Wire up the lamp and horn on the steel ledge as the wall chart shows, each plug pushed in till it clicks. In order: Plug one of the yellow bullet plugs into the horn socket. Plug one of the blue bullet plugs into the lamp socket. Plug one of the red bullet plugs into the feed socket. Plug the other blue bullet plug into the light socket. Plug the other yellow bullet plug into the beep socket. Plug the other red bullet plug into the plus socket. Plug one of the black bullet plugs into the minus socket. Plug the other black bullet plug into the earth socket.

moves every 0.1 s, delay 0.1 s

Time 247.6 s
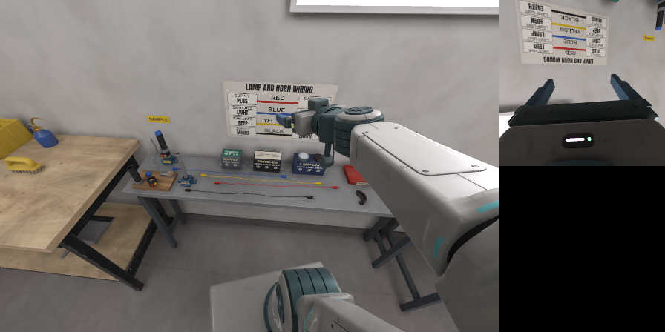C545 R532565370480534592403508476110e534528230

hold
B500500496
B501500486
B501500472
B502500457
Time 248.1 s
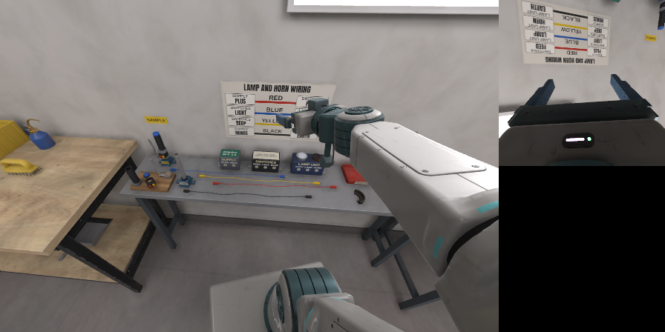C545 R532565370480534592403508476110e534528230

R501500500 B502500445
B503500434
R501500500 B503500427
R501500500 B503500422
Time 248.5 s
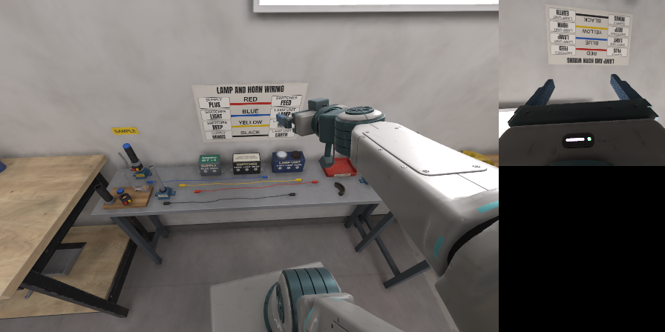C545 R533565370480534592403508476110e534528230

B503500420
B504500420
B504500423
B503500429
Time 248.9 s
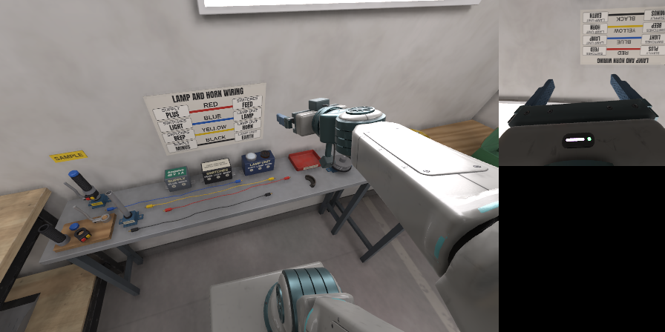C545 R533565370480534592403508476110e534528230

B502500438
B502500449
B502500462
R499500501 B501500475
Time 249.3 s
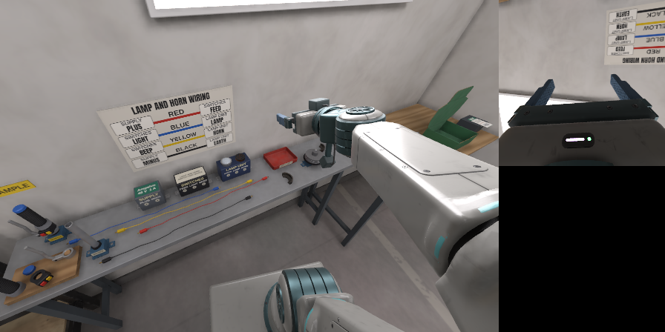C545 R533565370480534592403508476110e534528230

R499500500
hold
hold
hold
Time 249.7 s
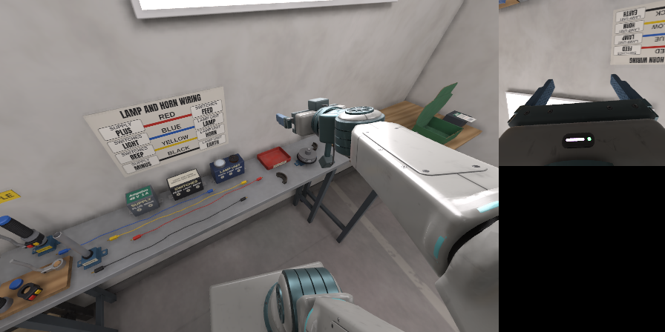C545 R533565370480534592403508476110e534528230

hold
hold
R499503504500500498460
R498506509499500495460
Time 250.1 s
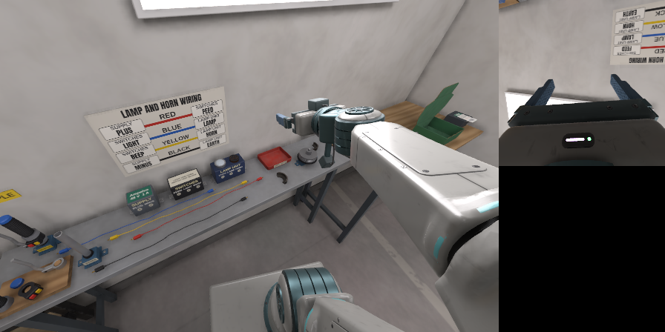C545 R532566371480534592403509476093e534528231

R496512517498499490460
R494516523498499485460
R491521527497499482472
R490523529497499481500
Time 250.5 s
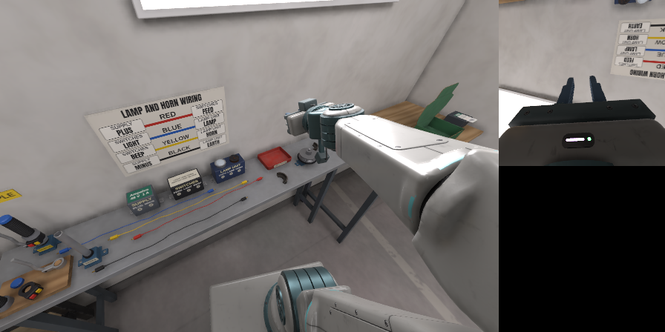C545 R530572379486540590407526474025e535524241

R489525529496498480500
R489525528496498480500
R489525526496498481500
R487524524496497482500e479496537
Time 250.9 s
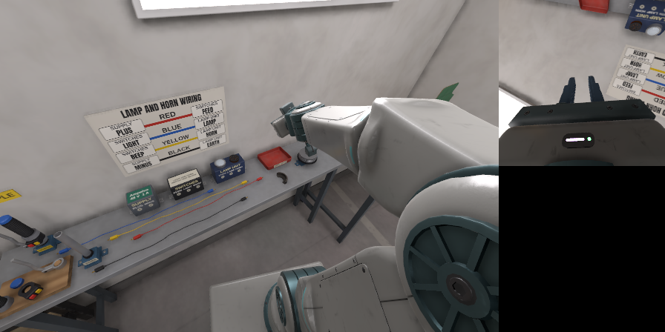C545 R524584392497548587420552469025e532520258

R488526523495497482500
R487528523494497482500
R485530522493496482500
R485530520492495482500
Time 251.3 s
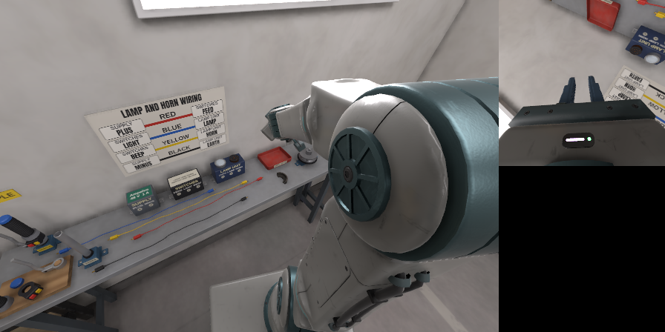C545 R519595401507556583437567460025e527520274

R483530518492495481500
R483531516492495482500
R483532515492495482500
R483532514492495483500
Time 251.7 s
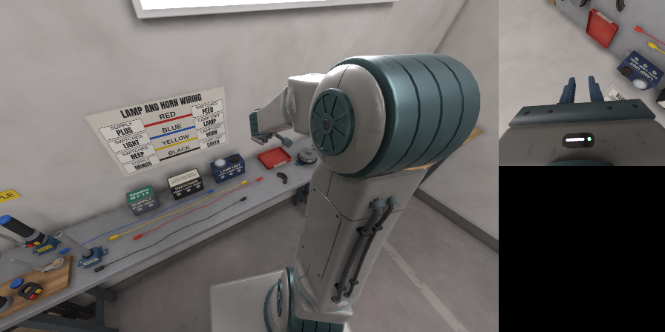C545 R512608407516562577460575448025e528522291

R482533512491494483500
R482534510491494483500
R481534508490494483500
R481534506490494484500
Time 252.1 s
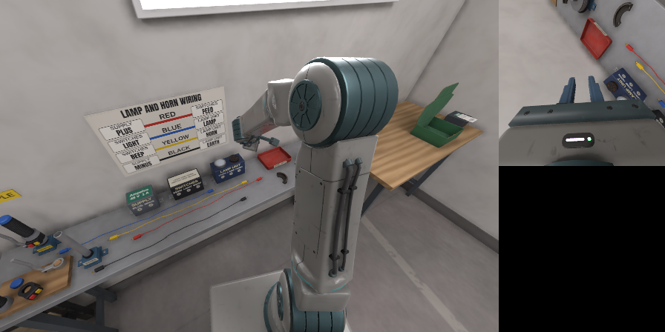C545 R505621411525566571480575437025e525528308

R482535505489493485500
R483535503489493485500
R483535502489493485500
R482535500488493485500
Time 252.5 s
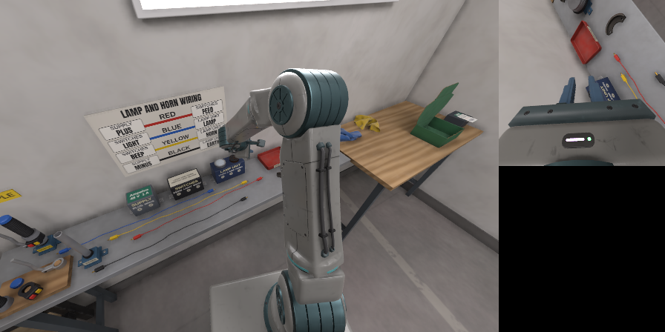C545 R497637412534571562505564423025e520536322

R482536499488493486500
R483536498488493486500
R485536497487493487500
R486536496486492487500
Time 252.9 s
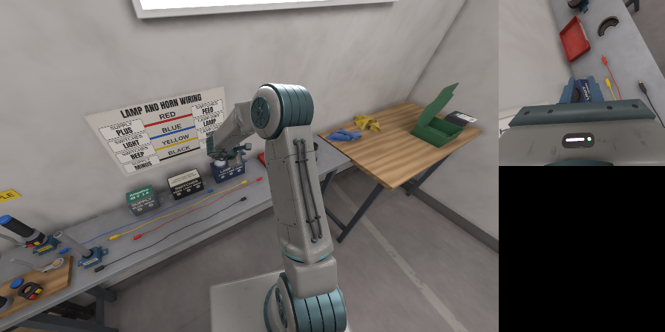C545 R491650411542573553522549415025e513547334

R487537495486492488500
R488538494486492488500e487532524
R490539494486492489500
R494539495485492489500
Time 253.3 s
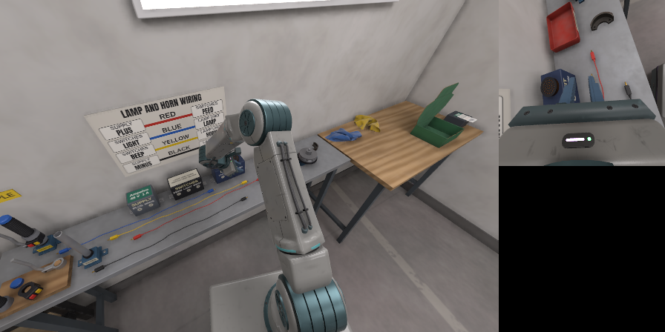C545 R486665409549576543539526411025e507560344

R498537497486493490500
R502534499487493491500
R504525500490495494500
R505515501493497496500
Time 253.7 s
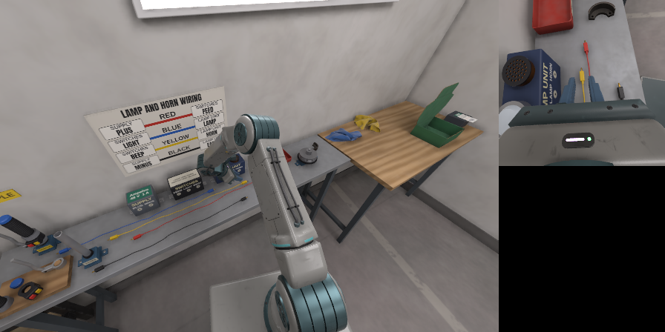C545 R486679408555576534549503413025e503572350

R503507501497498498500
hold
R500501500
R500500500500500500500
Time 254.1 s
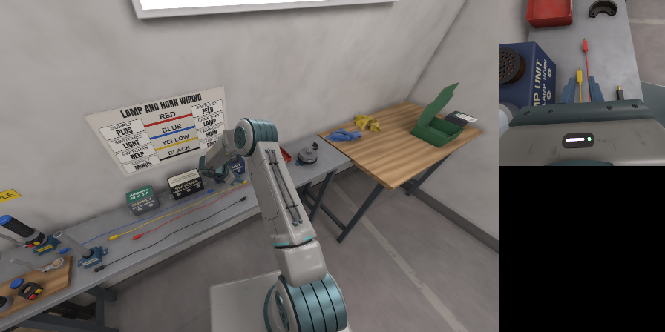C545 R487681408556576533550500414025e503574351

hold
hold
R500505503
R501512505500501500500
R505519507
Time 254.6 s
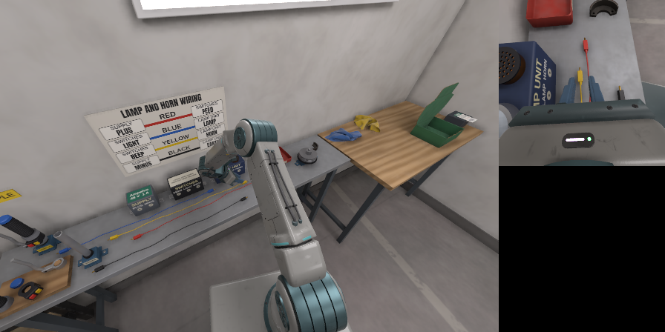C545 R487683410556576532550500413025e503576352

R508522508500501500500
R509518508
R507513505
R504505502
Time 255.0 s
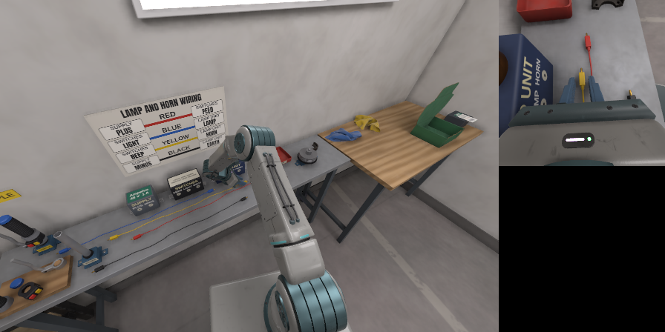C545 R490691412557576532549500413025e503582355

R502502500
hold
R500500500500500500475
R500500500
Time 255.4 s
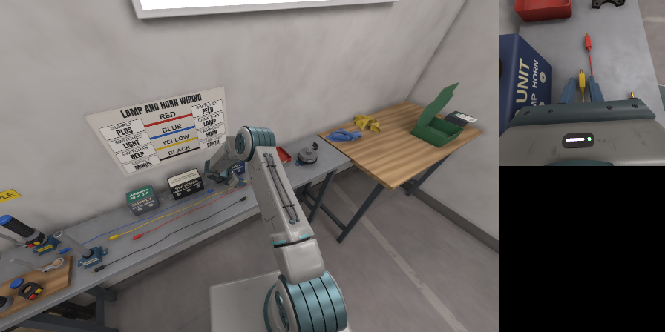C545 R491691413557576532549500413011e503582355

hold
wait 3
R499494499
R497487499500498500500
R497481498500493500500
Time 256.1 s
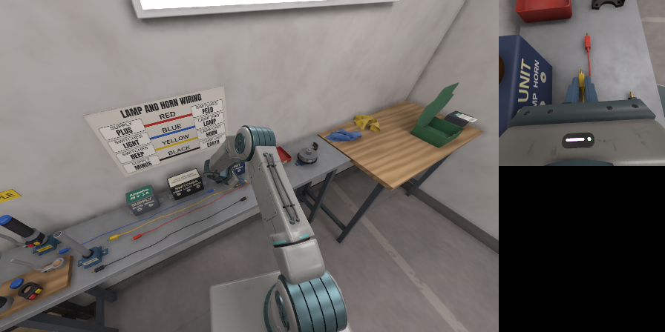C545 R490688412556576533551500414011e503580354

R499480498500487500500
R501484499500483500500
R502488501500481500500
R502492501499480500500
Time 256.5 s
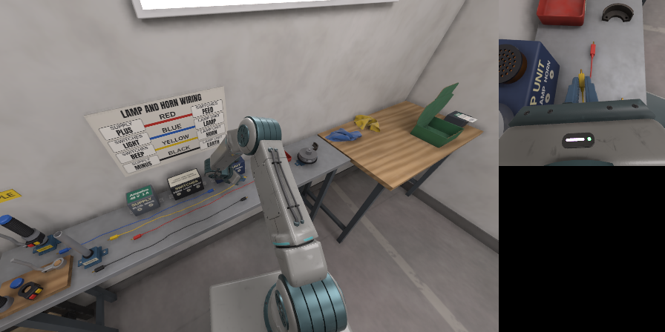C545 R490682412546576546570500429011e507571351

R502492500499480500500
R502492499500480500500
R502493500500479500500
R501494500500479500500
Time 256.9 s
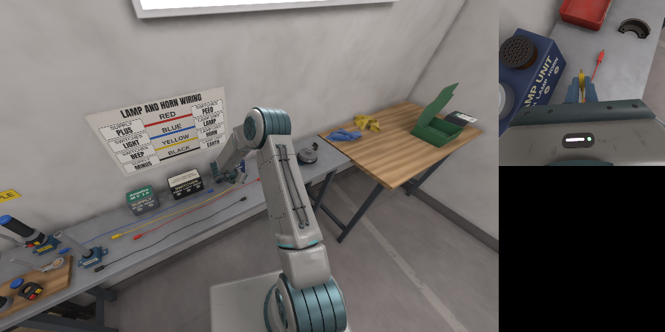C545 R491679412533576556586500449011e511563347

R501495500500480500500
R501496499500480500500
R501498499499480500500
R501499499499480500500e522493499
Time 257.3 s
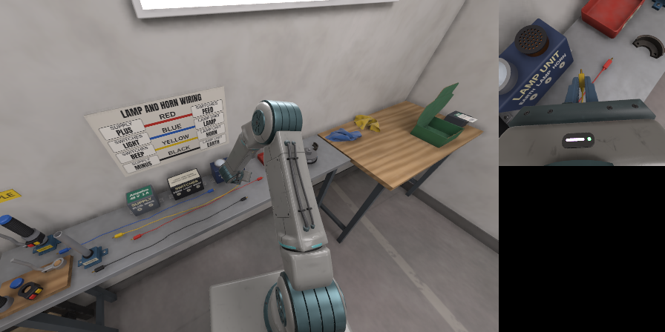C545 R491677412516576563597499476011e517558345

R501500500500480501500
R501501500500480501500
R501502499500480500500
R500502498500479500500
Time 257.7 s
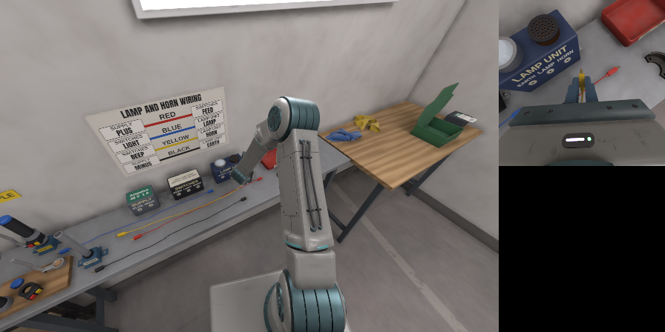C545 R491678412497576565600500504011e526557345

R500503499500479500500
R500504500500480501500
R499506501500480501500
R497508505500481501500
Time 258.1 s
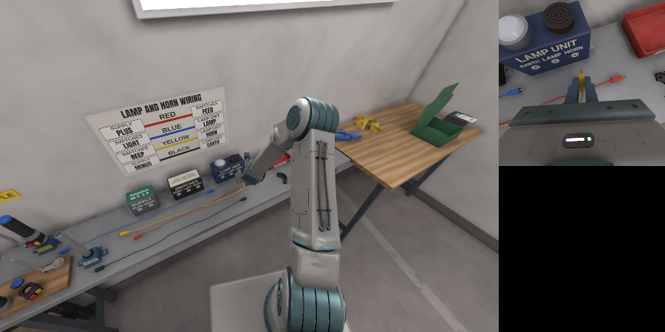C545 R491680412476576561593500536011e539560346

R495509509500483500500
R494509511500489500500
R494508511
R496505507500499500500
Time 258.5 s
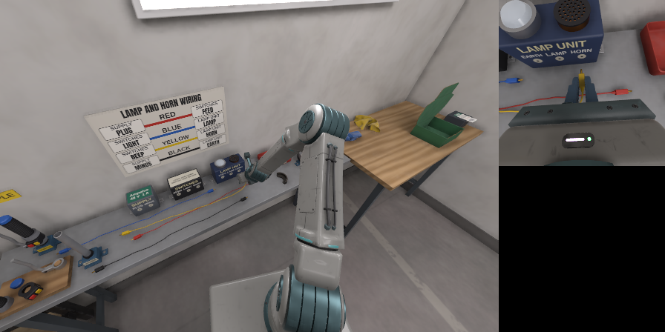C545 R489683416468576557588500548011e544566349

hold
R500500501
hold
hold
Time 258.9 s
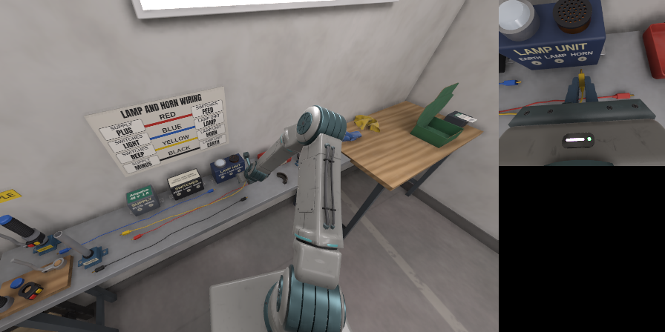C545 R488684417468576557588500548011e544566350

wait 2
R500499501
R499499502
R499498504500499500500
R499498505
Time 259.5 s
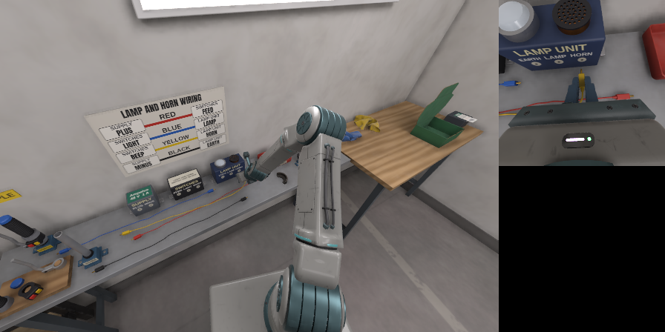C545 R488683418468576557588500548011e543566350

R500498505
R499498505
R498498505
R498499505
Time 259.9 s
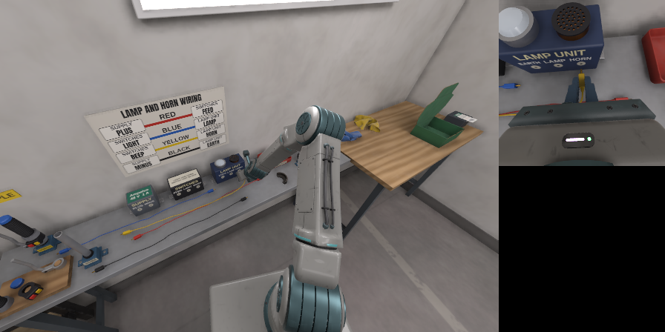C545 R488682420468576557587500549011e543566350

R498499505
R498500505
R497500505
R497500505
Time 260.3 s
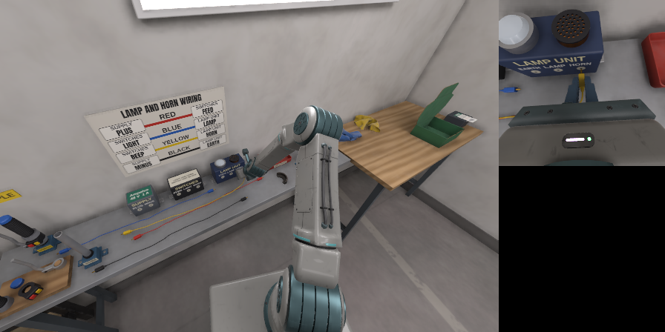C545 R487682422468576557587500549011e541567351

R498500505
R497500506
R496500508501500500500
R496500508
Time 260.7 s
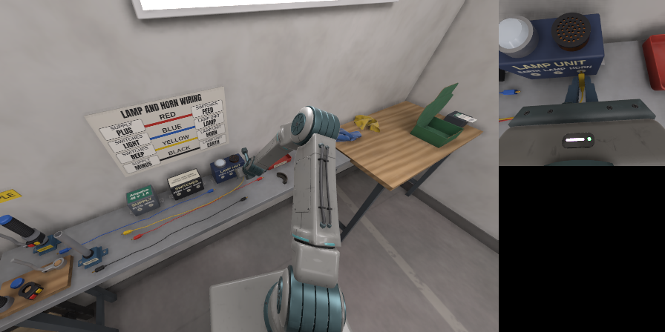C545 R486682423468576556587500549011e539567351

R495500509
R495500511
R495500511
R495499511
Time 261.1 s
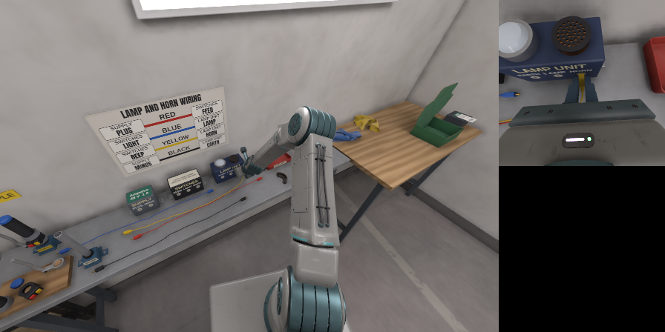C545 R485682425468577556587500549011e538567352

R494499513
R499501502501500500500
hold
hold
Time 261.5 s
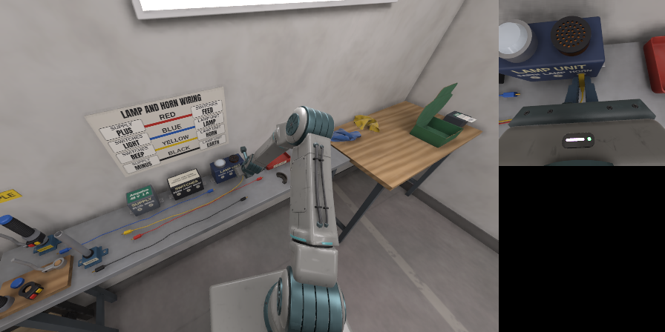C545 R485682424469577556587500549011e538567351

R499500502
hold
hold
R500499501502500501500
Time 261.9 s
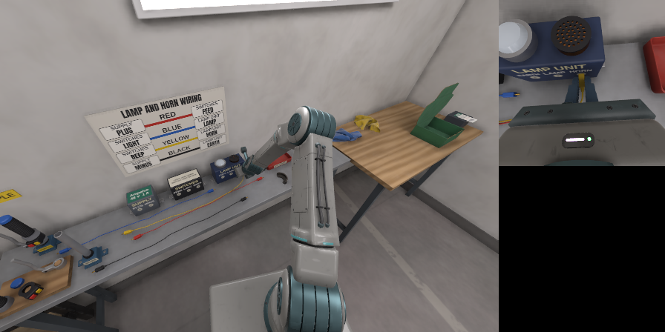C545 R485682424468577556587500549011e538567351

hold
R501499500
hold
hold
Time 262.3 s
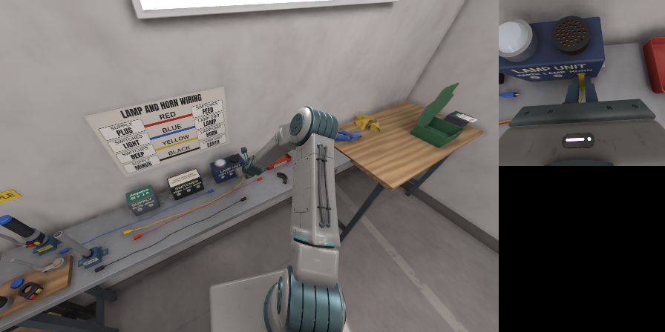C545 R486682424468576557587500549011e540567351

R501499500501500500514
hold
R500500500500500500500
hold
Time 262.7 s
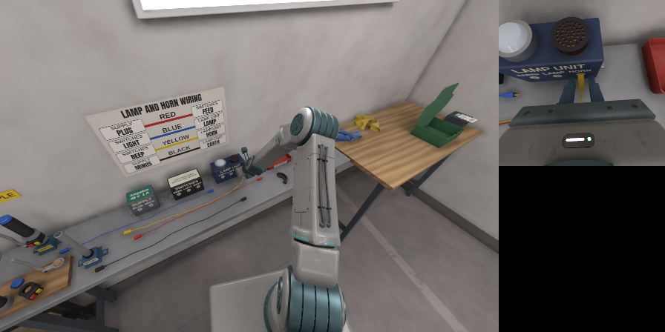C545 R486682425468575557587500549025e540567351

R500498498
R502493493
R501487489499502500500
R497484484499507501500
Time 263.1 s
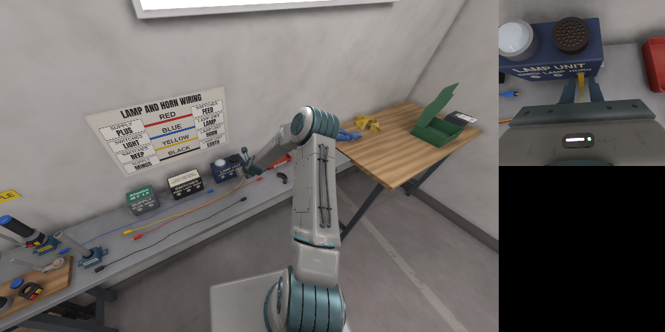C545 R486681423468575557587500549025e540564349

R489486482499512502500
R482491483499516502500
R477495485499518503500
R475497485499519503500
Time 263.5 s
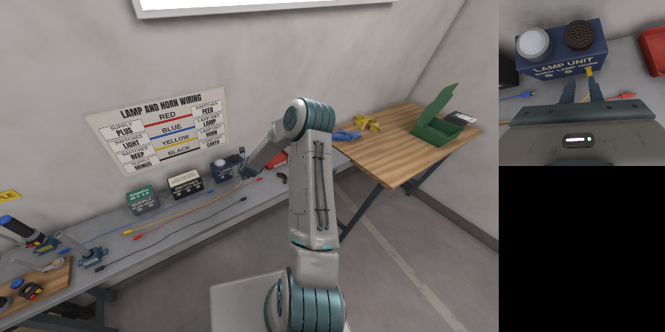C545 R481676416476576561594503533025e527557345

R476498485500520503500e458495492
R475499485500520502500e460498492
R475501485500520502500
R475502485500519503500
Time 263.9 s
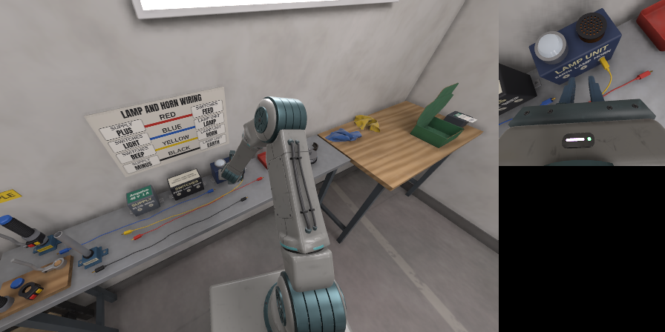C545 R470675409493575565600508502025e511556342

R476503485501519503500
R476505486501520503500
R475506485501520503500
R475507484501519503500
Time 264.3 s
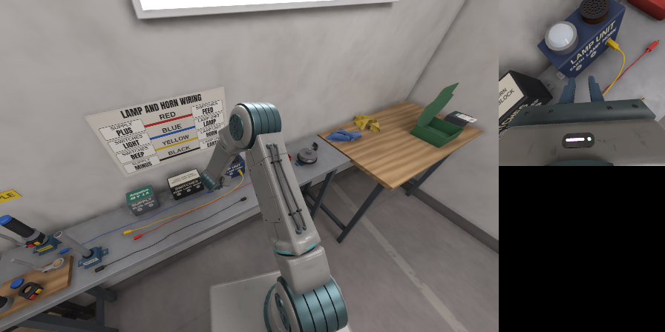C545 R460677402508575566596513474025e498560340

R476507484501519503500
R476508484501519503500
R476508485501518502500
R478508486502517502500
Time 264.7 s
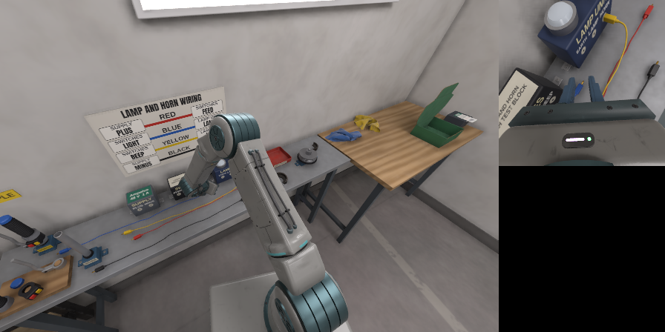C545 R451680396520575563586516452025e487566339

R483506488502514502500
R489504492501509501500
R494502496500505501500
hold
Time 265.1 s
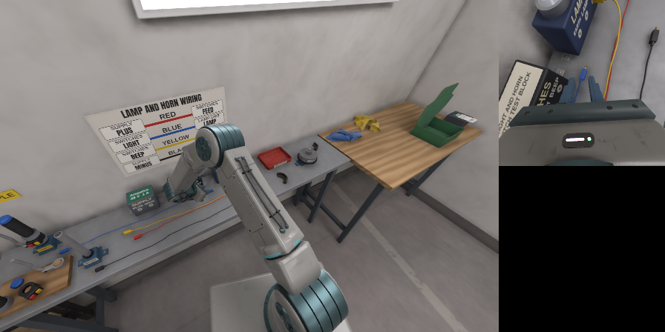C545 R445682392530574560577519439025e481571339

hold
hold
hold
R502504503
R505509506500501500500
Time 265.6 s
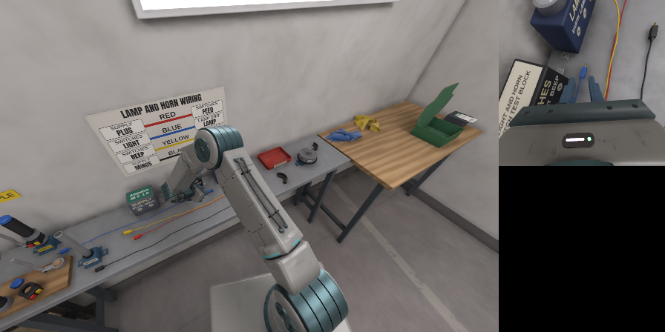C545 R445683392530575559576519438025e481572339

R508514510
R509516513
R508514512
R505510509
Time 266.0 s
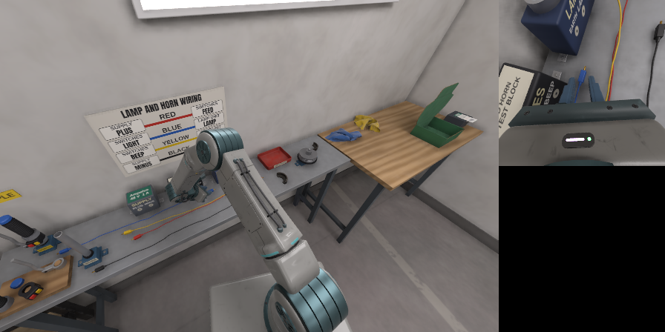C545 R448688396531575559575519437025e481576342

R502505504
hold
hold
R500500500500500500475
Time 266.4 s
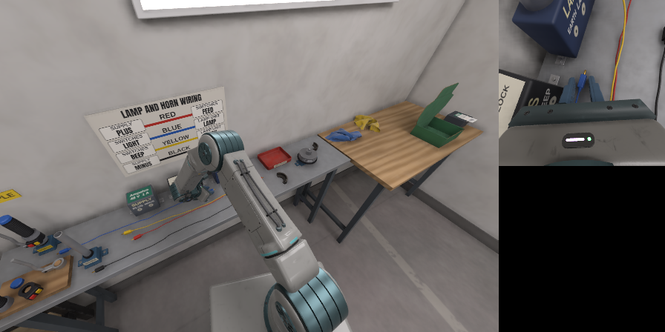C545 R448690398531575559575519437025e481577343

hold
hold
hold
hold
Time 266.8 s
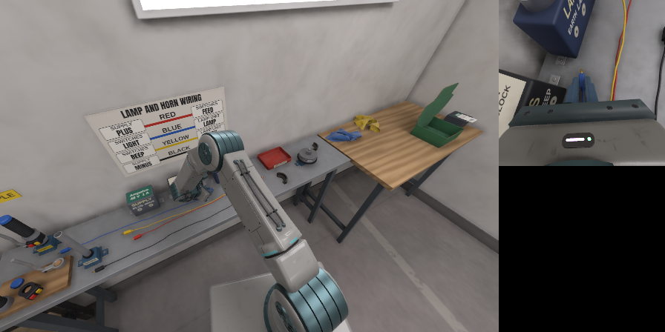C545 R448690398531574559575519437011e481577343

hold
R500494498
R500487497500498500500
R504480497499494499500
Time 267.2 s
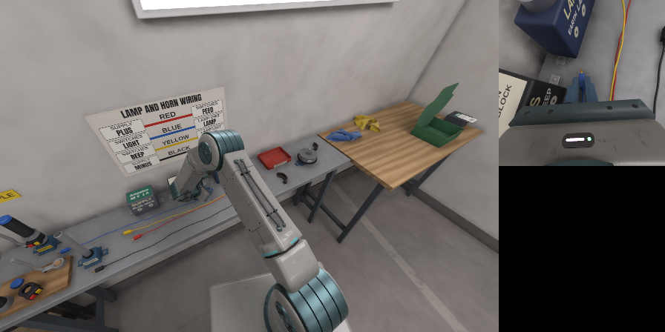C545 R448688397530574560576519438011e482575342

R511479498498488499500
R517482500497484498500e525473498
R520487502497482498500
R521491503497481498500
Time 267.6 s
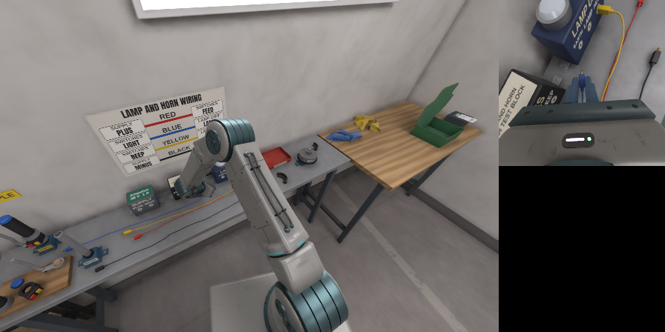C545 R454681397519576562588515454011e490565341

R521491503497481498500
R521492503498481497500
R520493503498480497500
R519495504498480497500
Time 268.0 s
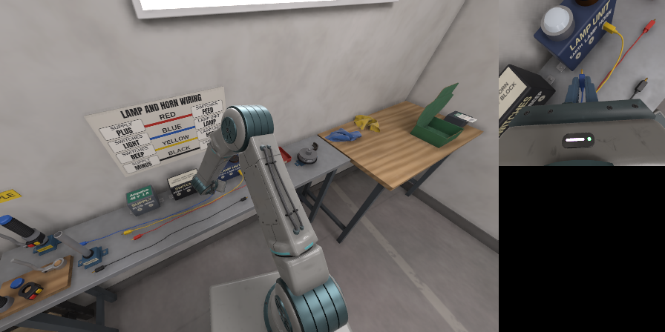C545 R462677399504577563597511480011e500557339

R520496504498481497500
R520499505498481497500
R519500506498481497500
R519501507499481497500
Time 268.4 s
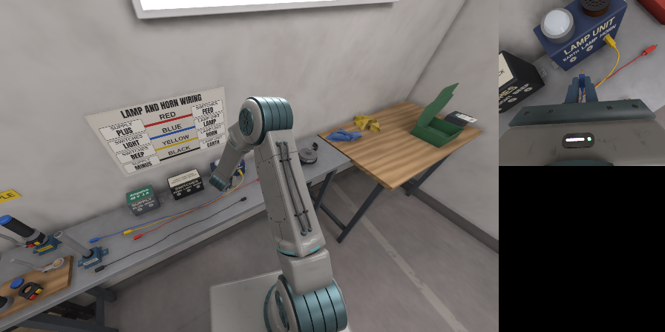C545 R470676401491579561600506507011e511553340

R519502507499480497500
R518504508499480497500
R517505509499481497500
R512507513500482498500
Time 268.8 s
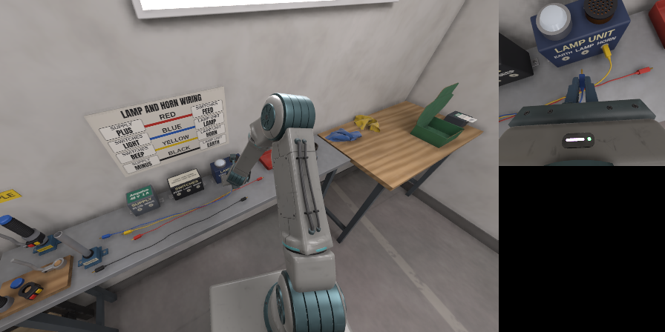C545 R477678404478580556594502534011e523554343

R508509517500484498500
R503510517500490499500
R498508513
R497505507
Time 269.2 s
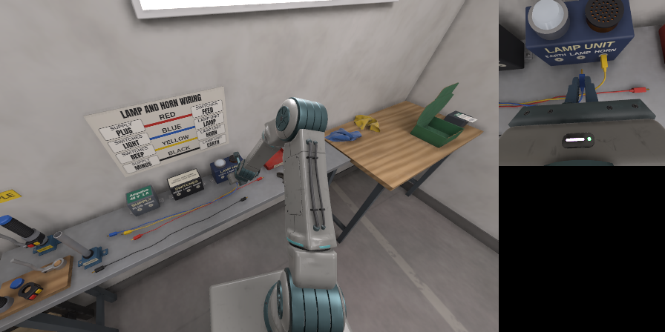C545 R479681411471581552588500548011e529560347

hold
hold
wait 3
R499500501
R499500503500500499500
